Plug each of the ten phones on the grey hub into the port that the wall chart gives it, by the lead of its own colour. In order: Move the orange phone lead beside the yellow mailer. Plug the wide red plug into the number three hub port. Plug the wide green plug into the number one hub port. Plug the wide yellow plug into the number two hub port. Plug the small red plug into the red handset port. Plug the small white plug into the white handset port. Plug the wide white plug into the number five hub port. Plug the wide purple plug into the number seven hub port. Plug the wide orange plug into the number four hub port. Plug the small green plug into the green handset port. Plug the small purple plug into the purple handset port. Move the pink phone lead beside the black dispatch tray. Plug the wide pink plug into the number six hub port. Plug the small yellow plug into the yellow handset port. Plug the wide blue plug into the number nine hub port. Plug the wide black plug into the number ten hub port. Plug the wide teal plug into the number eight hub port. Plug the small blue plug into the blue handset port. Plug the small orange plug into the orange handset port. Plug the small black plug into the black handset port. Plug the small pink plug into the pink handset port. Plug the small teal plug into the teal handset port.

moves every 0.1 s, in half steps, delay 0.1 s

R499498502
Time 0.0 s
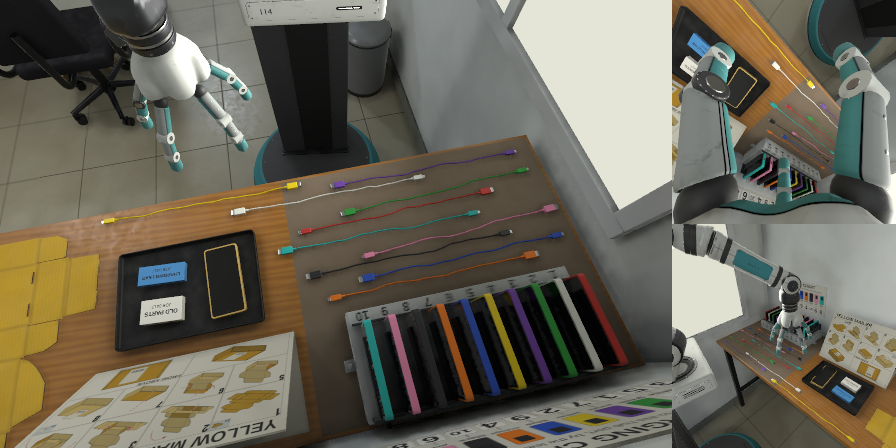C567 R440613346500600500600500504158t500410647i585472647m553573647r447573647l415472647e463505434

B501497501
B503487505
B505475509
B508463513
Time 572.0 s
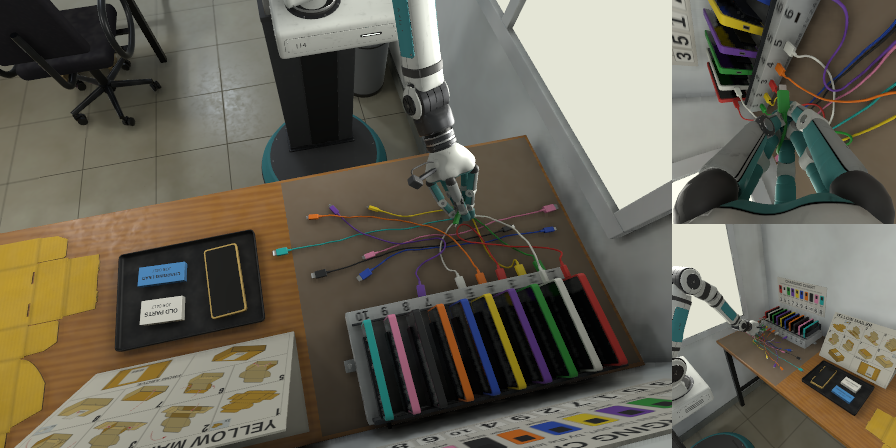C567 R564667330538563432537557573000t500494649i514494652m507502650r499509651l492501650e507546425

R464506529529522491500t500514492i478509487m486489491r507481490l519502490
R464508529527522493500t500511494i482507491m489493494r504485493l514501493
R464508528527524493500t500510495r504486494l514500494
R463508526527524491500i483507491m490493494
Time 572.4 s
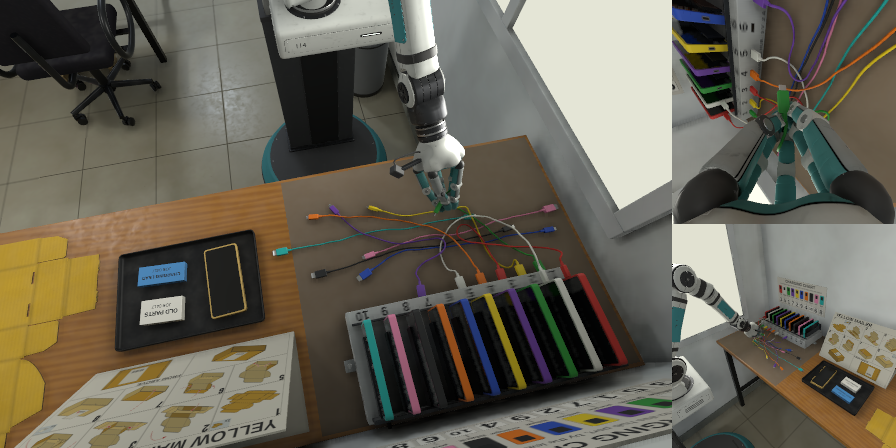C567 R557669336532573440551541576000t500495649i513494652m507503650r499510651l491501651e504543428

R463510524527524491500i482507491m489492494r506484493l516501493
R465512525527524491500
R467512525527524491500
R465514523527524493500
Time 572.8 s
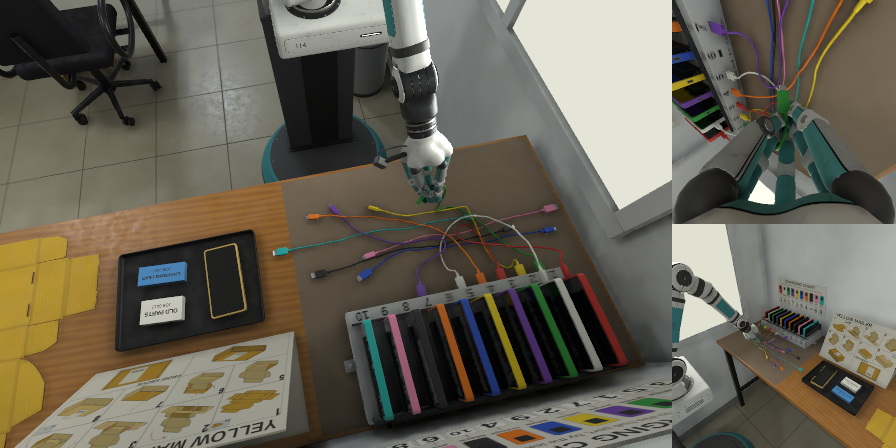C567 R550671341527582450567522571000t500494649i514494652m507503650r499510651l491501651e501541430

R464514521527524493500t500511494i481507490m489491494
R466514521525526494500m489491493
R466516521525526494500m488491493r506484492l516501492
R468518520525524494500
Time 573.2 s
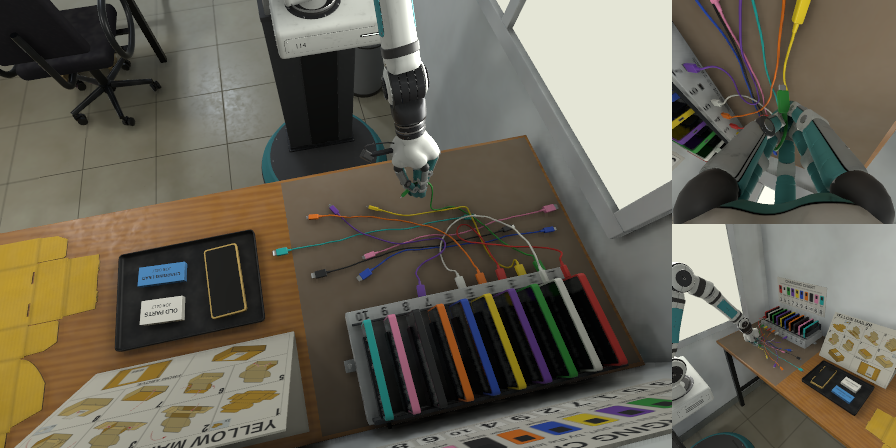C567 R543675346523590462580505560000t500494649i514494652m507503650r499510651l491501651e499541430

R469520518525524492500t500511494i481508490
R471520517525526492500
R473520515527526493500
R474524513528524495500
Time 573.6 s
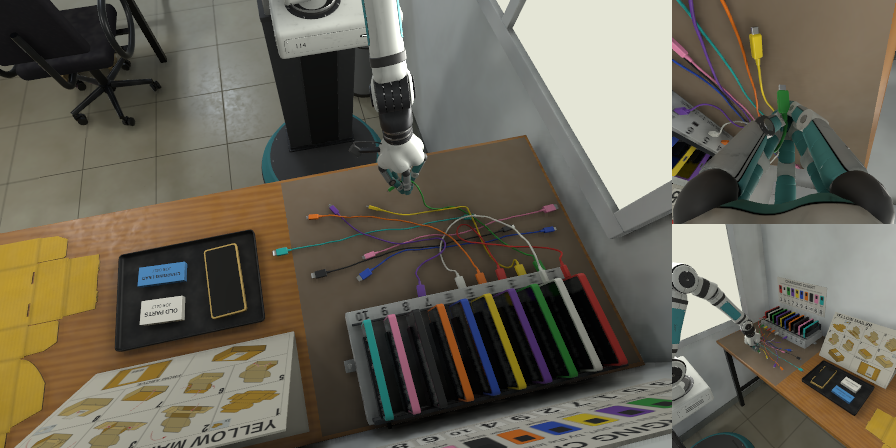C567 R536680351523594475590490543000t500494649i514494652m507502650r499510651l492501650e497542427

R474526513524520498500
R476526512518516500500
R478526512512510499500
R480524511
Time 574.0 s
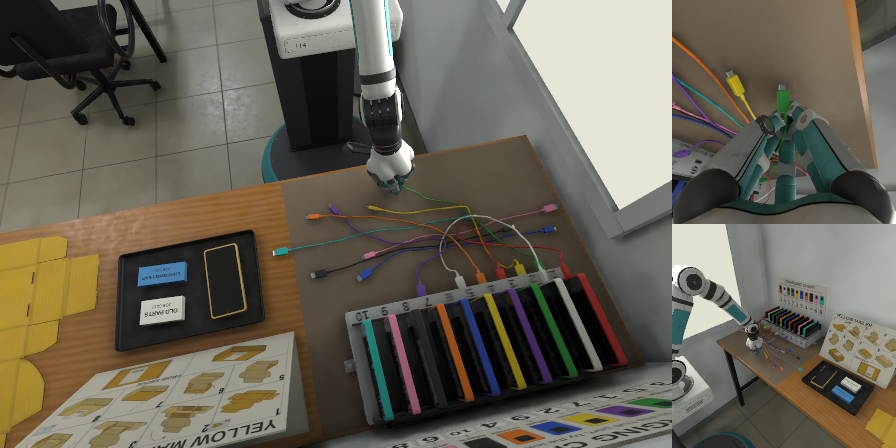C567 R531685354522597489595481526000t500494649i514494652m507502650r499510651l492501650e497545421

R487514507
R493504504t500512494i480508489m487490492r506483492l517501492
Rt500513493i478508488m486488491r507481491l519502491
Rt500514492i477509487m485487490r508480489l521502490
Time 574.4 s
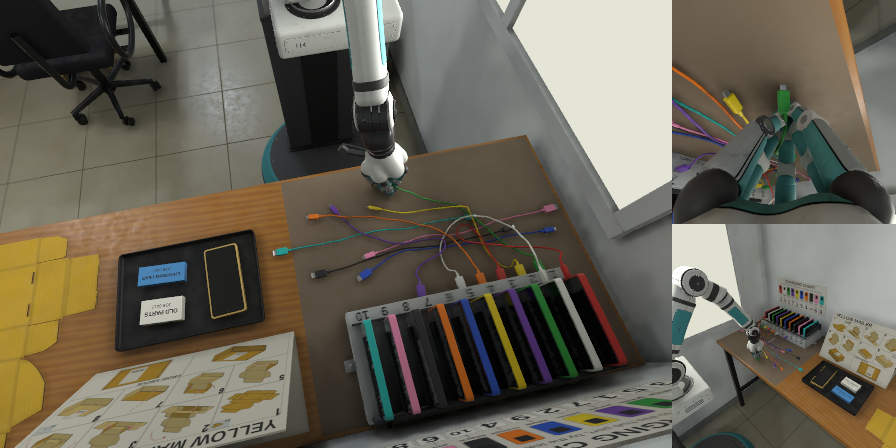C567 R529688355522597491595480524000t500495649i513495652m507503650r499510651l492501650e496546419

Rt500515491i475509486m485485489r510478488l522503488
R498498500
hold
hold
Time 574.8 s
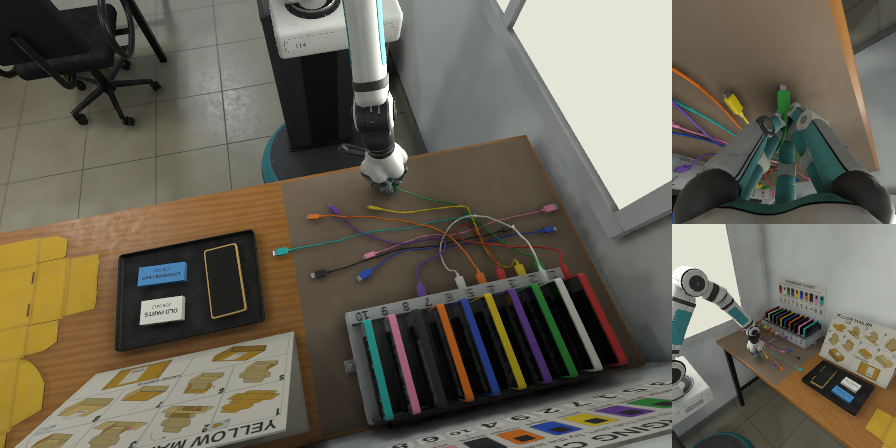C567 R529688355522597491595481524000t500495649i513495652m507503650r500510651l493502650e496546419

hold
R499498502500500500500
hold
R498498500
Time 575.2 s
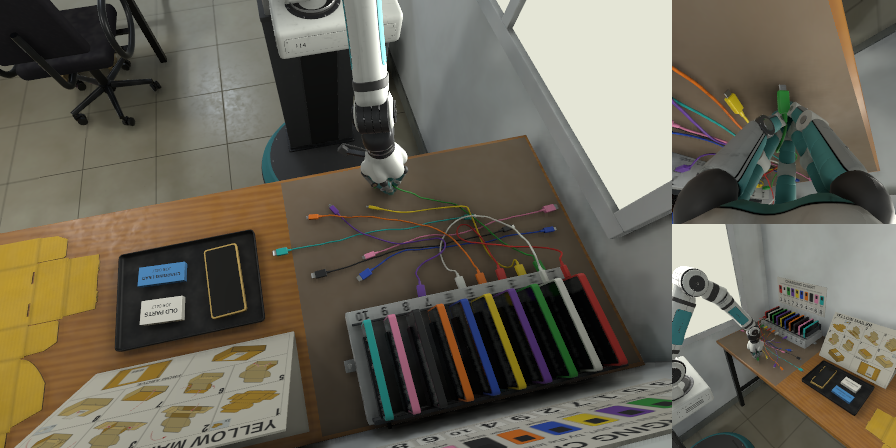C567 R529688355522597491595481524000t500495649i513494652m507503650r500510651l493502650e496546419

hold
Rt500514492i476509486r510480489l520502490
Rt500502497i488505491m493497496r502491495l508499496
Rt500482499i512498497m507516499r489510498l485491499
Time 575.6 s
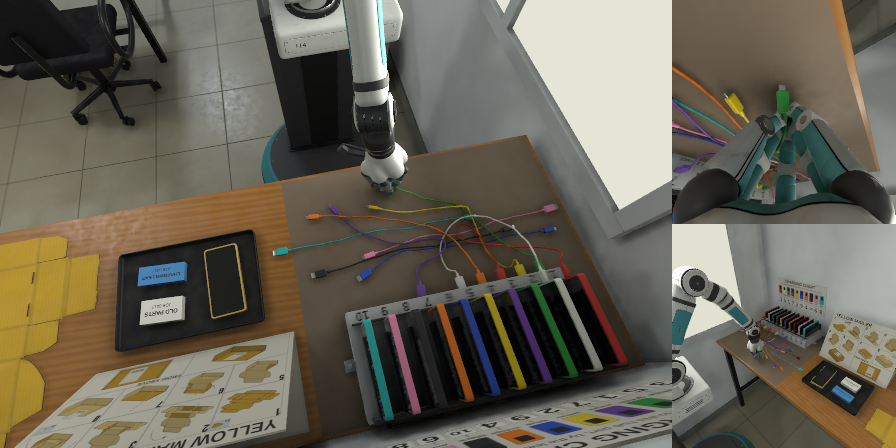C567 R529688355522597491595481524000t500495649i513494652m507503650r500510651l493502650e496546419

Rt500467499i522495495m515526498r481521497l473488498
Rt500471499i524495497m515527499r480521496l473488498
Rt500480498i518495498m513521498r483517496l477491497
Rt500493498i509497499
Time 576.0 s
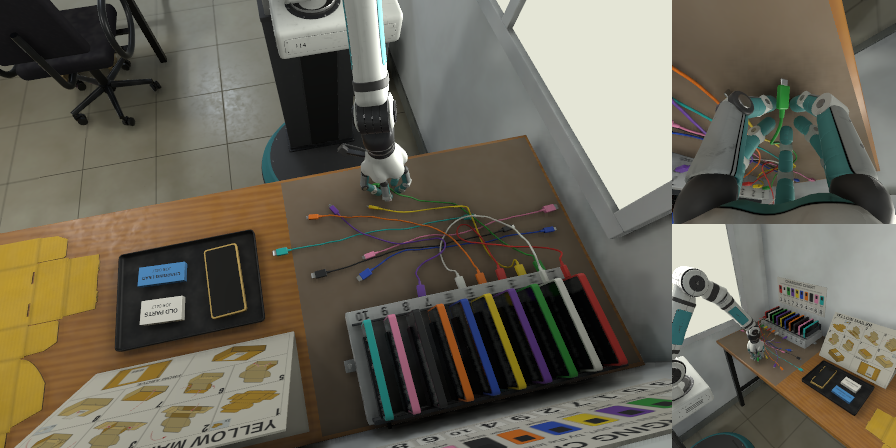C567 R529688355522597491595481524041t500468648i528491648m516521648r487523648l475493649e496546419

Ri503499499
hold
hold
hold
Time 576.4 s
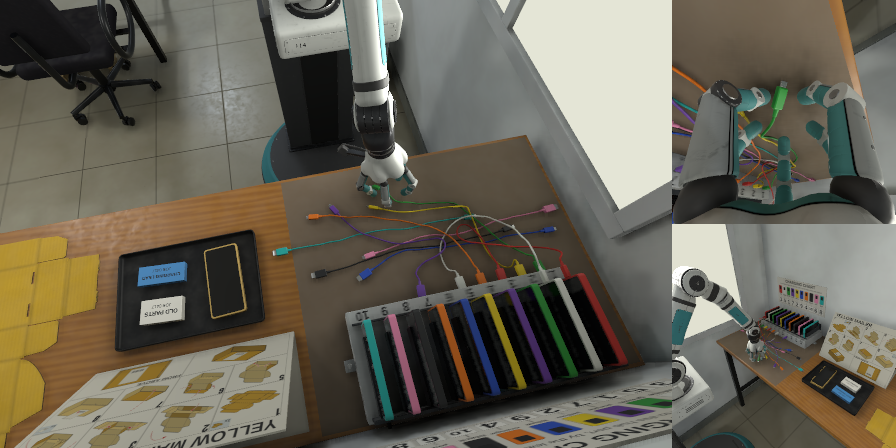C567 R529688355522597491595481524062t500461646i537488646m523531647r477531646l463488647e496546419

hold
hold
hold
hold
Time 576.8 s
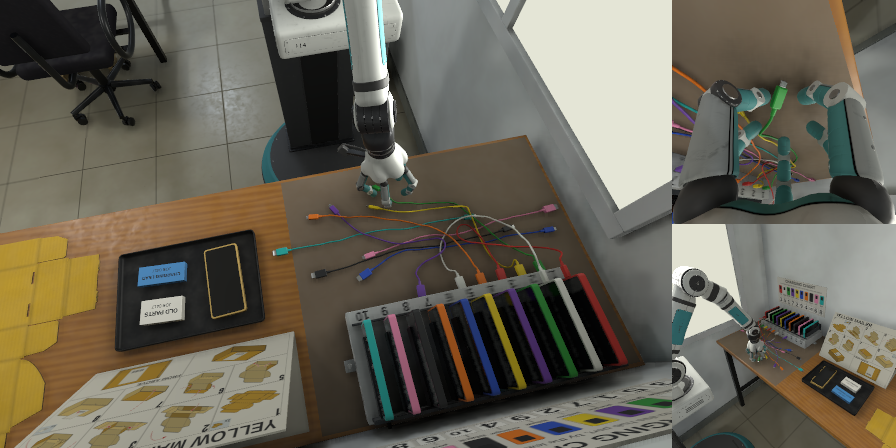C567 R529688355522597491595481524062t500461646i537488646m523531647r477532646l463488647e496546419

R497500503
R497502503
R499500502
R499494502
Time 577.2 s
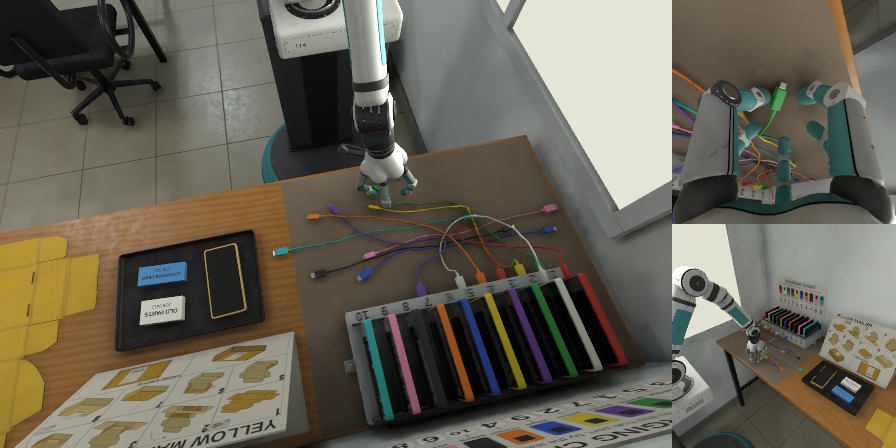C567 R529689355522597491595481524062t500461646i537488646m523531647r477532646l463488647e496546419

R499488502t500500501
R496482501498498500500
R494484499497486503500
R490486500498474507500
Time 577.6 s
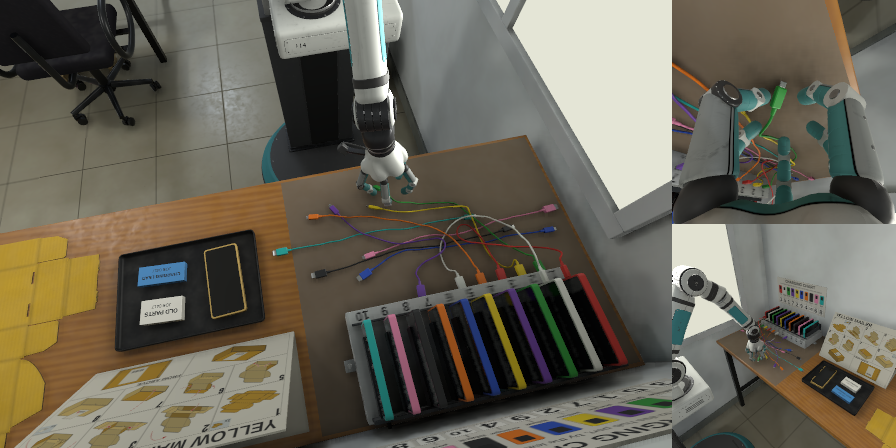C567 R529687355522597491595481524062t500461647i537488646m523531647r477532646l463488647e496545421

R488486501498468507500
R488486501498466507500
R488486501496468509500
R488488503496468509500
